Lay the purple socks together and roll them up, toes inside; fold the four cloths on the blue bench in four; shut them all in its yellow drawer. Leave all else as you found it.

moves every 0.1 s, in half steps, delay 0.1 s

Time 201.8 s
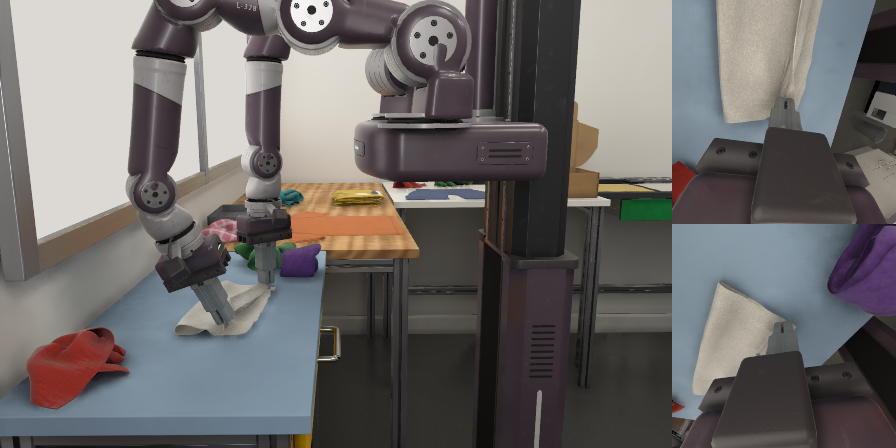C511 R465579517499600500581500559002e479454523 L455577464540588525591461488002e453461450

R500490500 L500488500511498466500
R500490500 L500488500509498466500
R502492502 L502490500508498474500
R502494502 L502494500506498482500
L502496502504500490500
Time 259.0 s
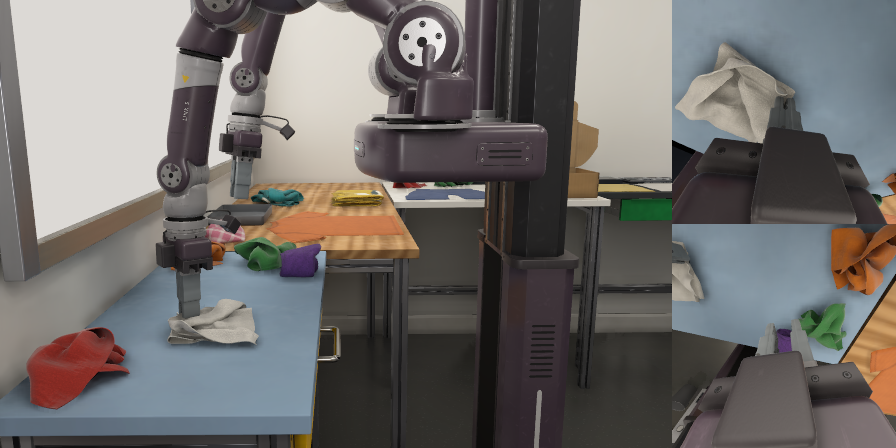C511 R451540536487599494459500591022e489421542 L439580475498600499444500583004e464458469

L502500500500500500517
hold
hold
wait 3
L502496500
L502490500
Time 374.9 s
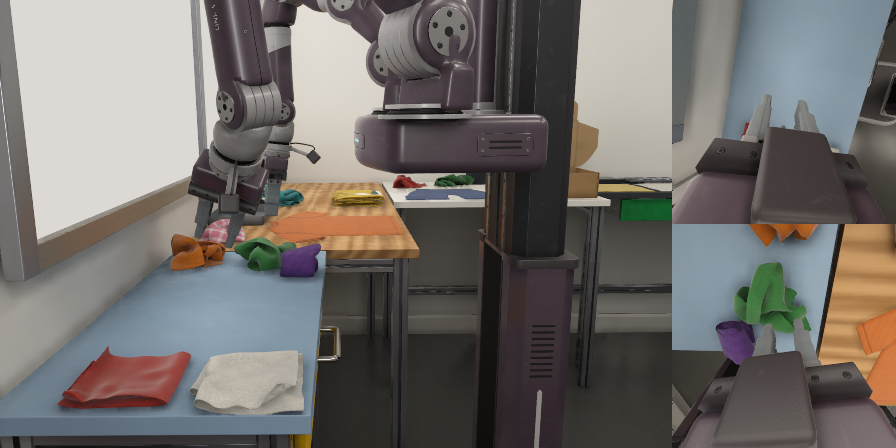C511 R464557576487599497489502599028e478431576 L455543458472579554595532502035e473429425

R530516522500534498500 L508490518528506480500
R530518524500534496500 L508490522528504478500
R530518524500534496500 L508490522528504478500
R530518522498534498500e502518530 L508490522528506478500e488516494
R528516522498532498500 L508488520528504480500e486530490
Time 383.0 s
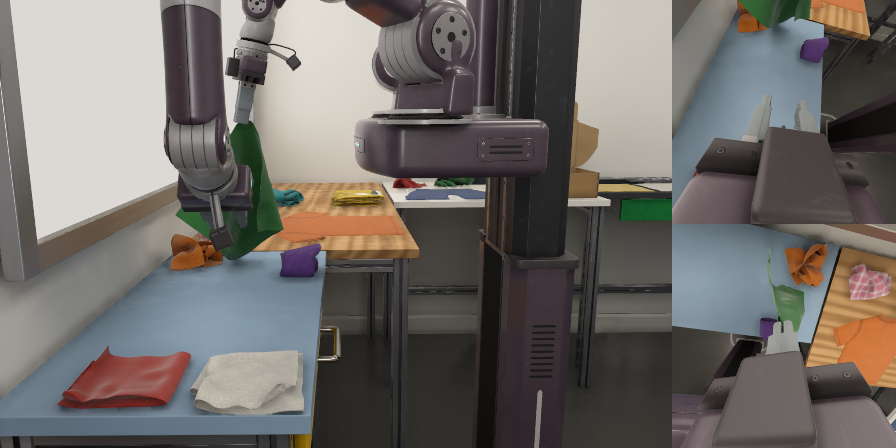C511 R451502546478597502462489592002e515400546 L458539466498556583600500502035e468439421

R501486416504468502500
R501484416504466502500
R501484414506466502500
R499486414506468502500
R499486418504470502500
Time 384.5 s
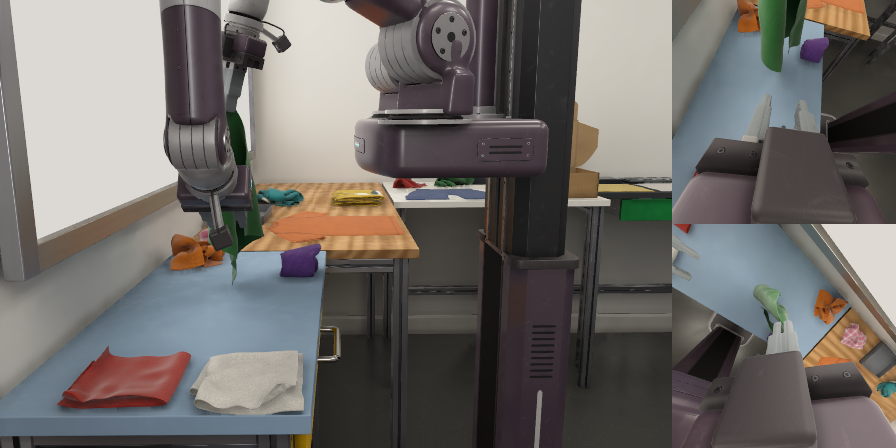C511 R450497512474597501427480565002e515400537 L458539466498556583600500502035e468439421

hold
hold
hold
hold
hold
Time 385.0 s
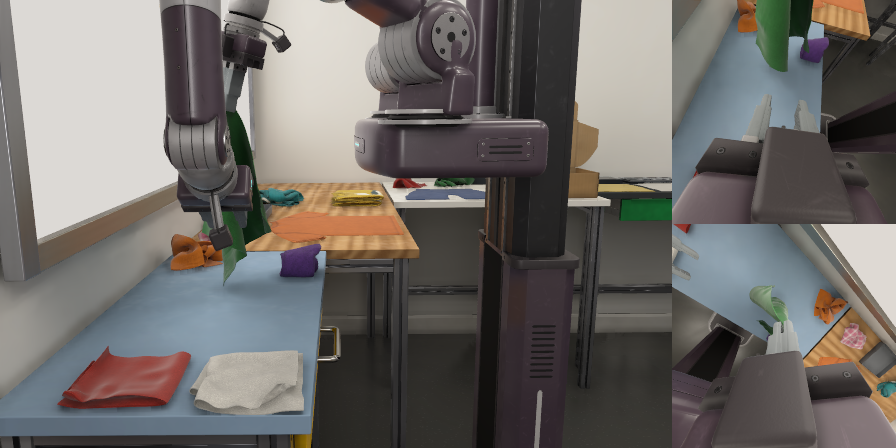C511 R450497513474597501427480565002e515400537 L458539466498556583600500502035e468439421

hold
hold
hold
hold
hold
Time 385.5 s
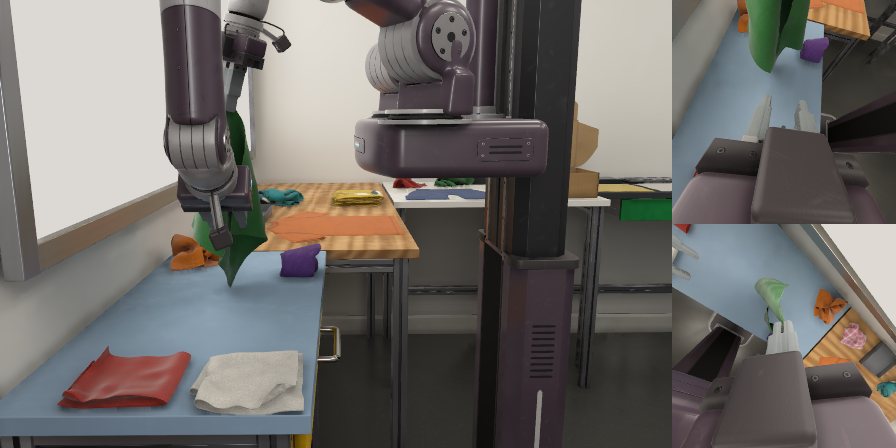C511 R450497513474597501427480565002e515400537 L458539466498556583600500502035e468439421

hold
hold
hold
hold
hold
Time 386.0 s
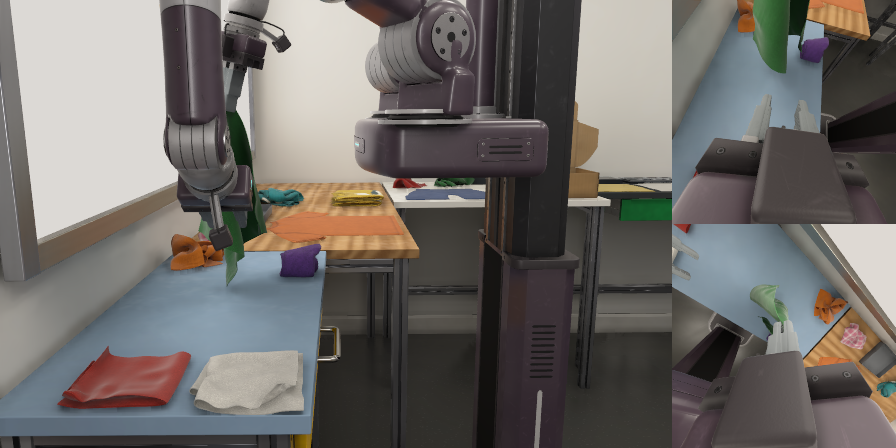C511 R450497513474597501427480565002e515400537 L458539466498556583600500502035e468439421

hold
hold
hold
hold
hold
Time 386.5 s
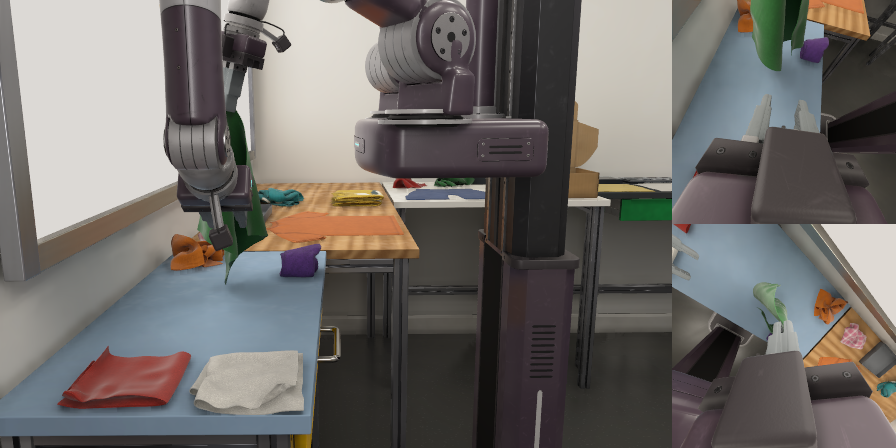C511 R450497513474597501427480565002e515400537 L458539466498556583600500502035e468439421

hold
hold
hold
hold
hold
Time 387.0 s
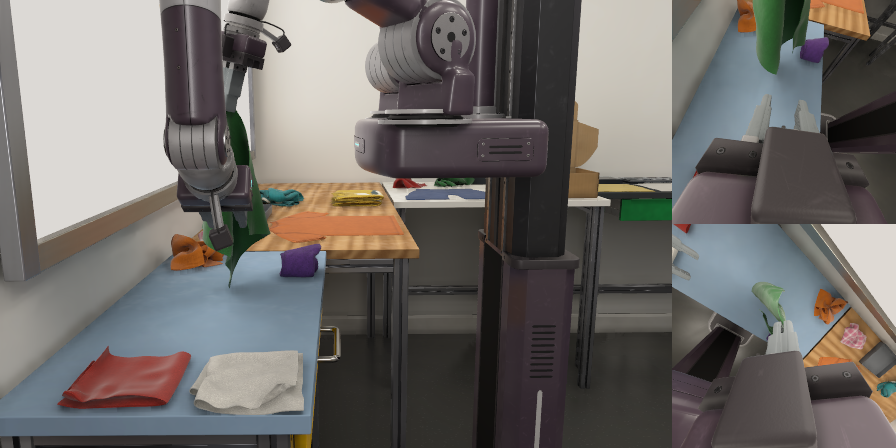C511 R450497513474597501427480565002e515400537 L458539466498556583600500502035e468439421

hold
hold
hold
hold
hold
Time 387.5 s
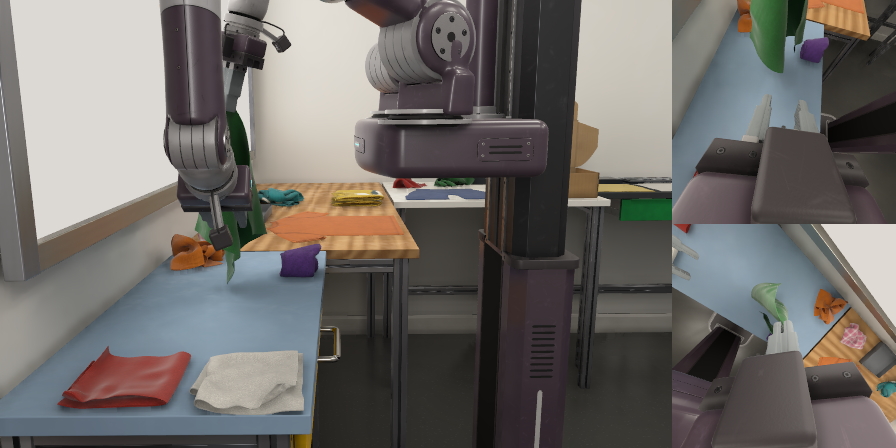C511 R450497513474597501427480565002e515400537 L458539466498556583600500502035e468439421

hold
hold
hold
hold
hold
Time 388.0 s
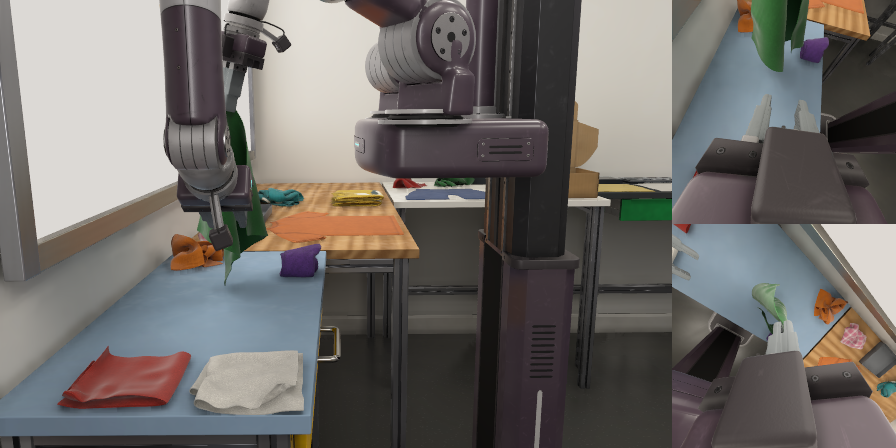C511 R450497513474597501427480565002e515400537 L458539466498556583600500502035e468439421

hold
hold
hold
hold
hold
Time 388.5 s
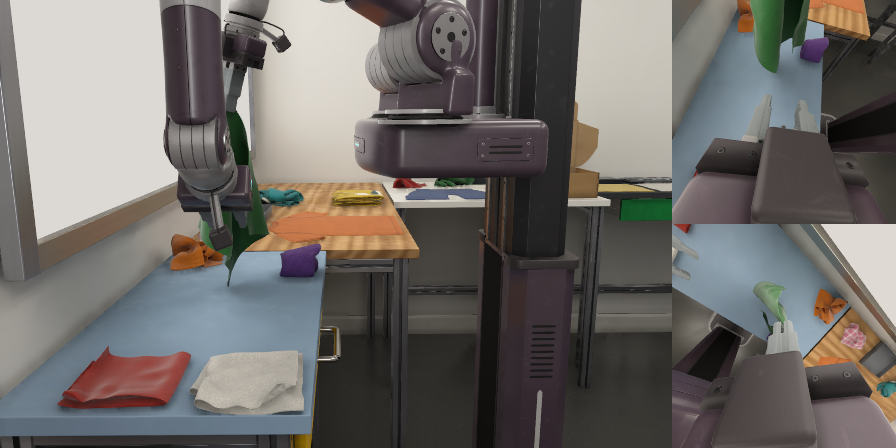C511 R450497513474597501427480565002e515400537 L458539466498556583600500502035e468439421

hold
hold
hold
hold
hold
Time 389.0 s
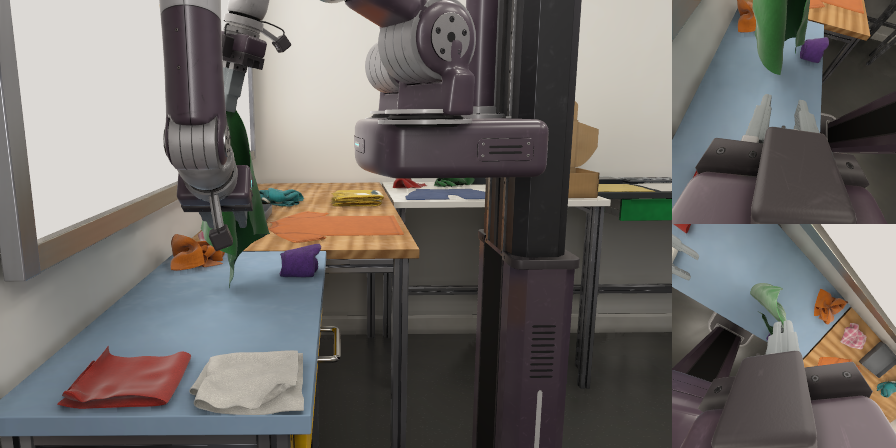C511 R450497513474597501427480565002e515400537 L458539466498556583600500502035e468439421

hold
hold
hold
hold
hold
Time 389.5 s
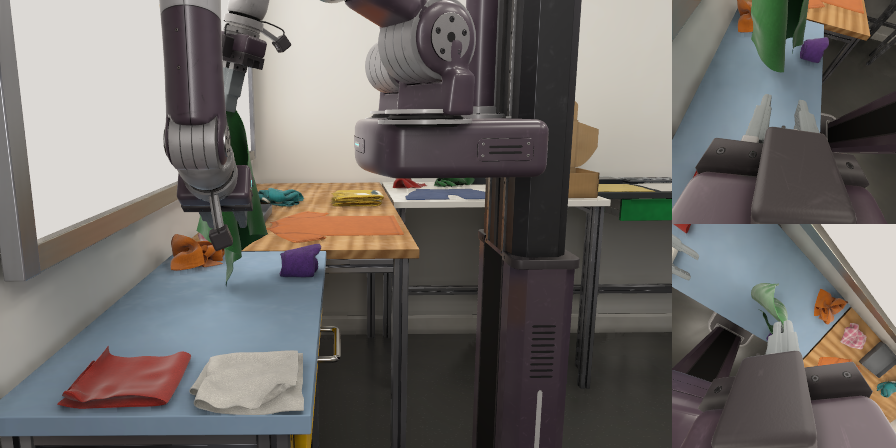C511 R450497513474597501427480565002e515400537 L458539466498556583600500502035e468439421

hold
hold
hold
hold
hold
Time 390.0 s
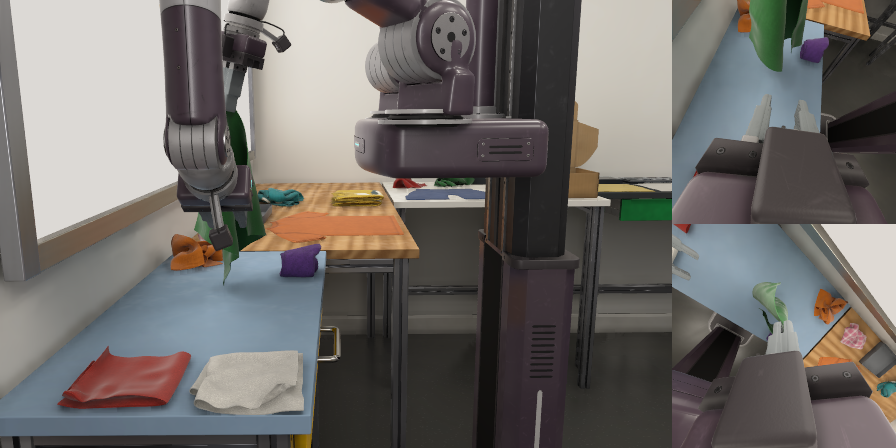C511 R450497513474597501427480565002e515400537 L458539466498556583600500502035e468439421

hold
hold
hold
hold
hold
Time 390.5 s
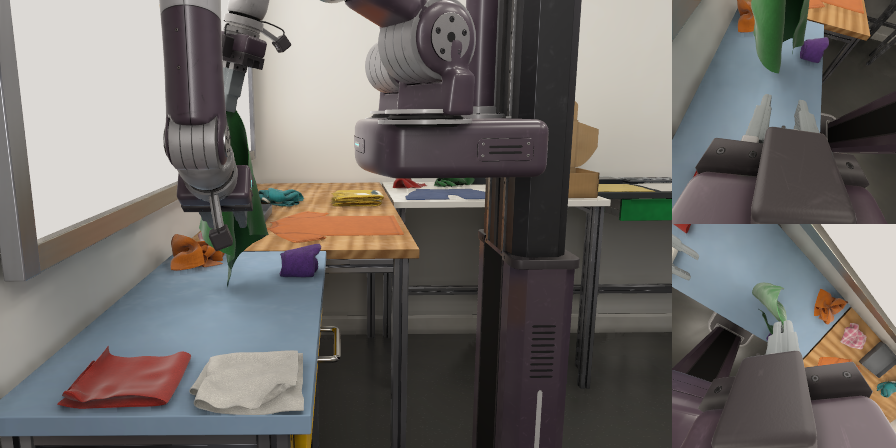C511 R450497513474597501427480565002e515400537 L458539466498556583600500502035e468439421

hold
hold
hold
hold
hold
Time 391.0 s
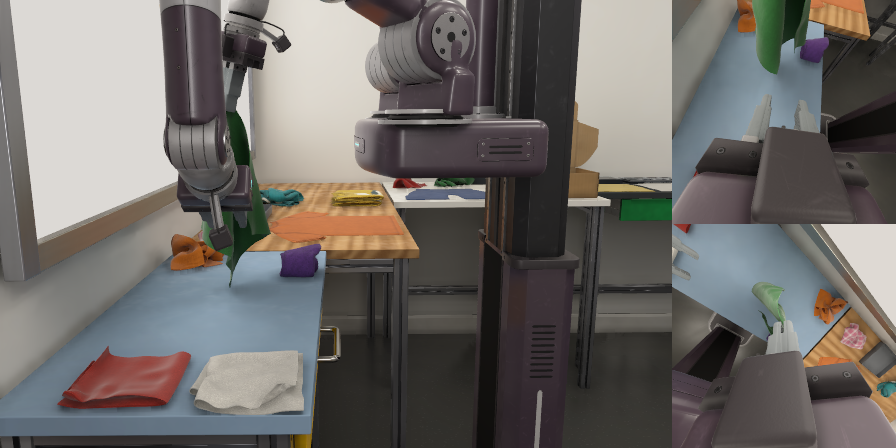C511 R450497513474597501427480565002e515400537 L458539466498556583600500502035e468439421

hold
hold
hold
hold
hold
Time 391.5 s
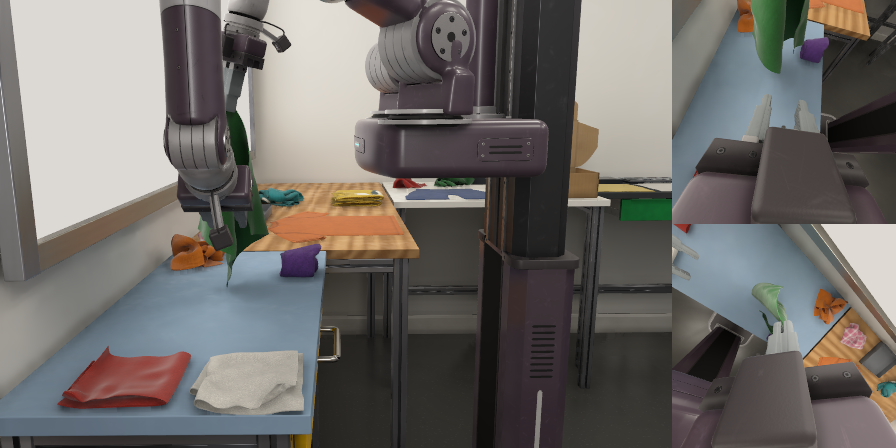C511 R450497513474597501427480565002e515400537 L458539466498556583600500502035e468439421

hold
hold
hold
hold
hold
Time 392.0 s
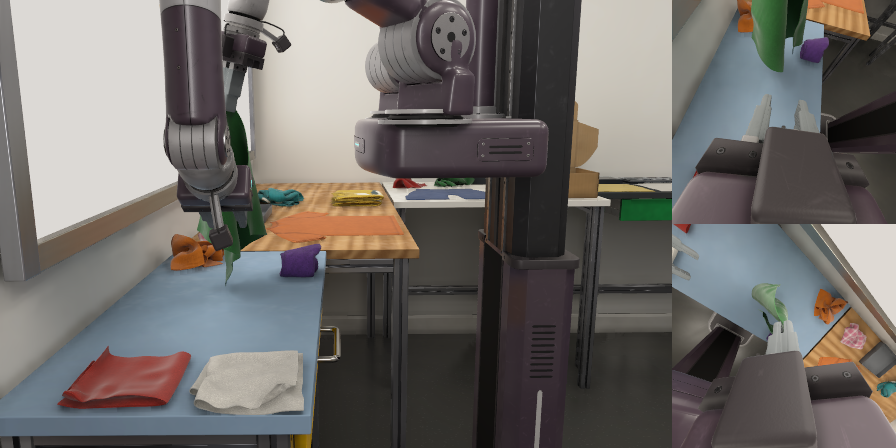C511 R450497513474597501427480565002e515400537 L458539466498556583600500502035e468439421

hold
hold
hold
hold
L502502516502502500495
L502504530504506500500
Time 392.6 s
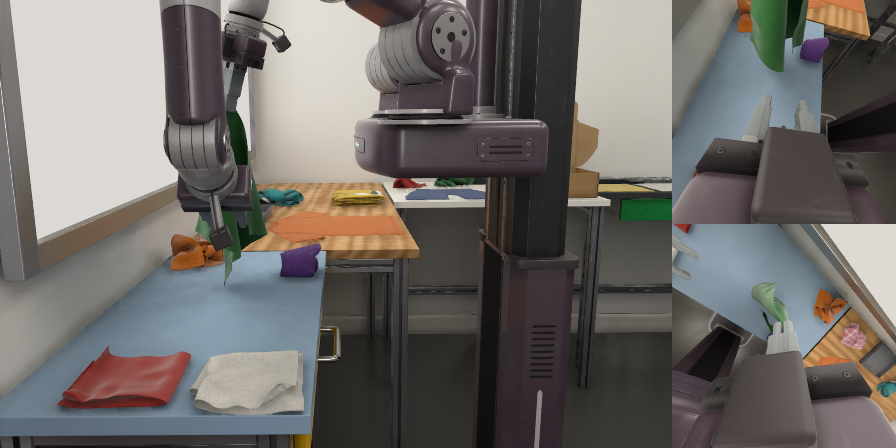C511 R450497513474597501427480565002e515400537 L458539466498556583600500502035e468439422

L503506544504506500500
L501510552506506500500
L503510556508508500500
L503510554508508500500
L503510552508506500500
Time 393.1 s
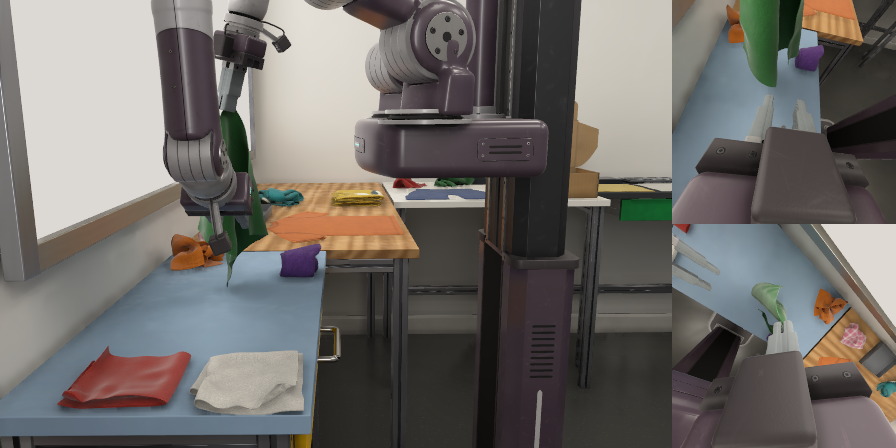C511 R450497513474597501427480565002e515400537 L458542479504551586600500495030e462445432

L503510552508506500500
L501508554508508500500
L501510554506508500500
L503510554506506500500
L503510552508506500500
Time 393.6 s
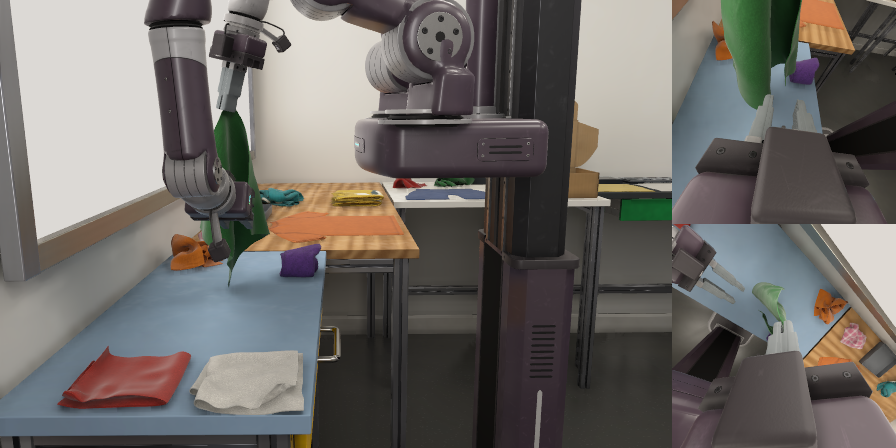C511 R450497513474596501427480565002e516400537 L458545492511545589599500488030e458450441

L503508542506506500500
L502504528504504500500
L500500514
L502500504
hold
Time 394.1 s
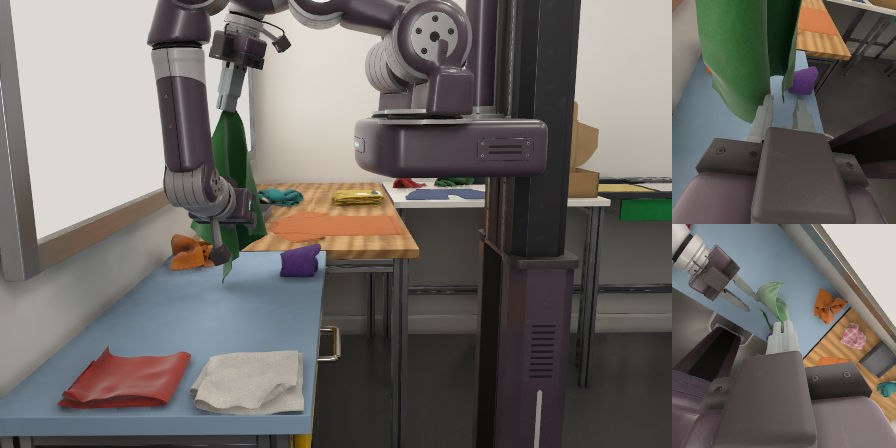C511 R450497513474597500427480565002e516400537 L458547502515541590599500484030e456455449

hold
hold
hold
hold
hold
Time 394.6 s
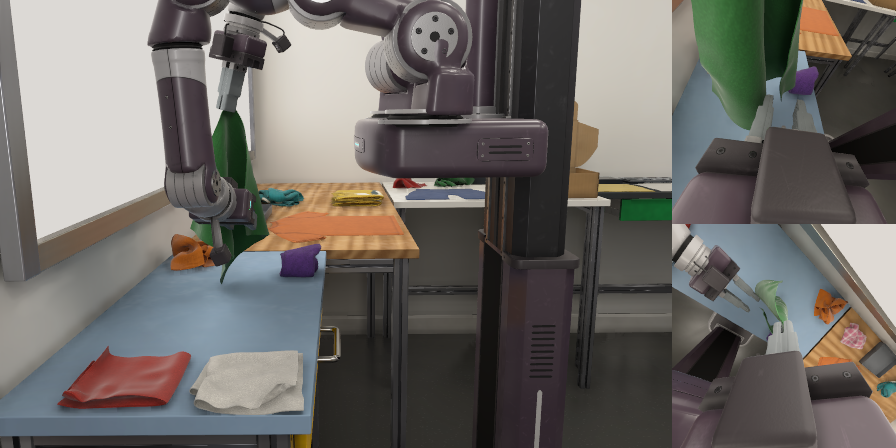C511 R450497513474597500427480565002e516400537 L458547502515541590599500484030e456455449

hold
hold
hold
hold
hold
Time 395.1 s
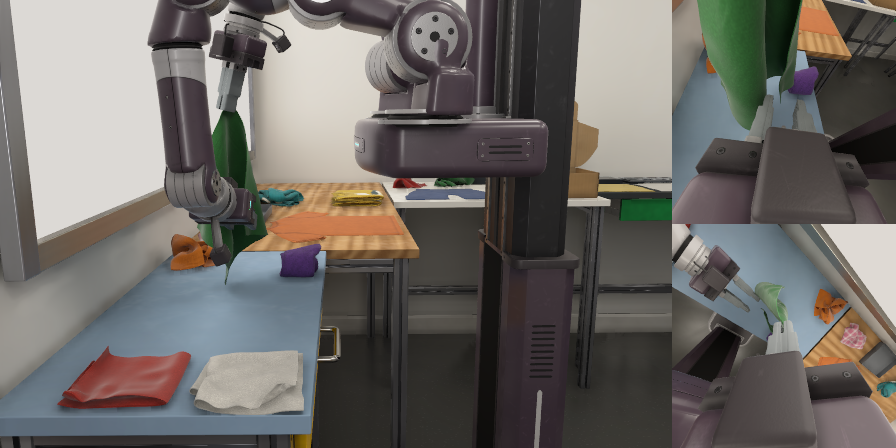C511 R450497513474597500427480565002e516400537 L458547502515541590599500484030e456455449

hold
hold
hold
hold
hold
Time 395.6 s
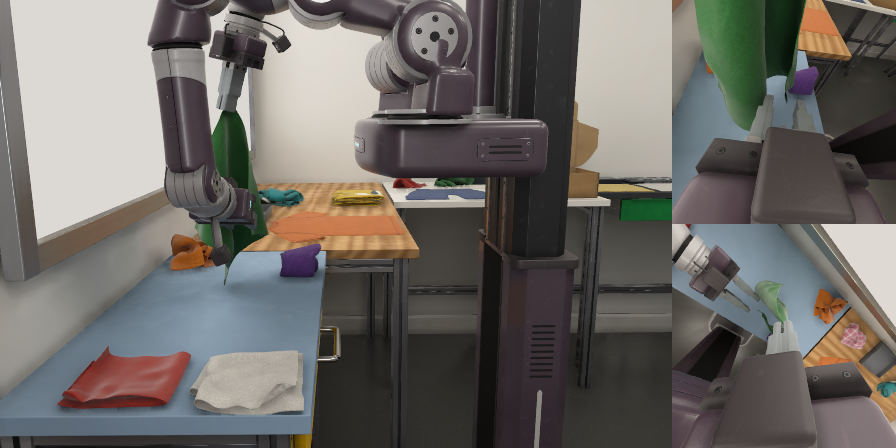C511 R450497513474597500427480565002e516400537 L458547502515541590599500484030e456455449

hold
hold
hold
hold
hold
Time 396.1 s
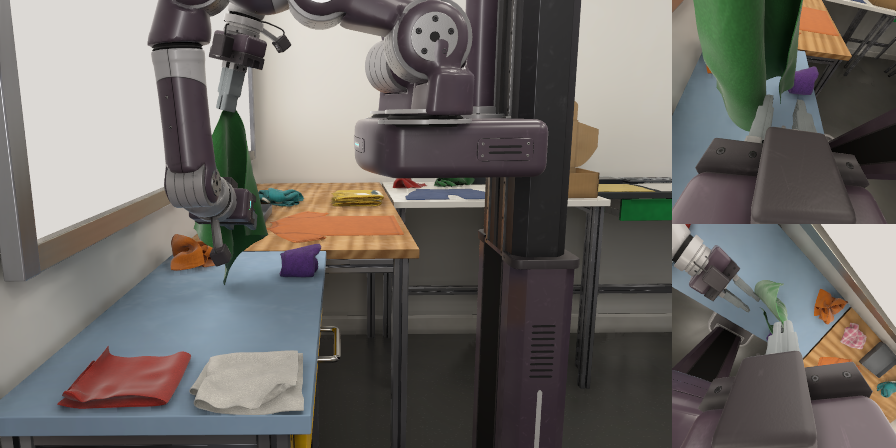C511 R450497513474597500427480565002e516400537 L458547502515541590599500484030e456455449

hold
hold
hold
L502502508
L502506516
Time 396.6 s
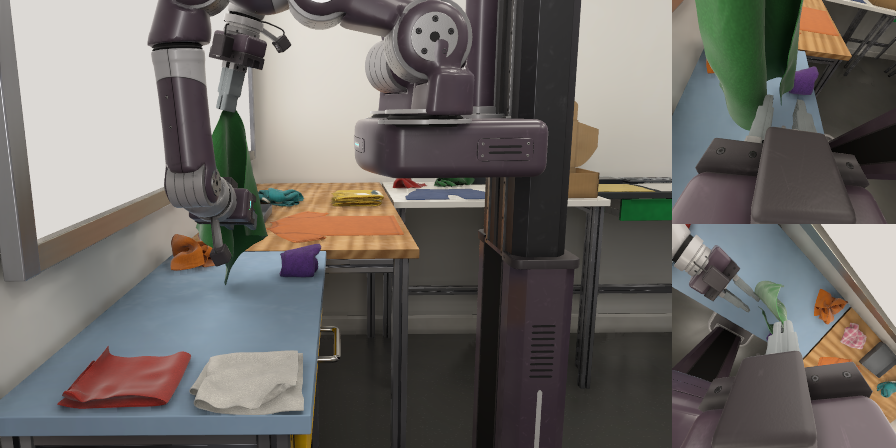C511 R450497513474597501427480565002e516400537 L458547502515541590599500484030e456455450

L502508520
L502510524
L504512526
L504512526502498500500
L504508520
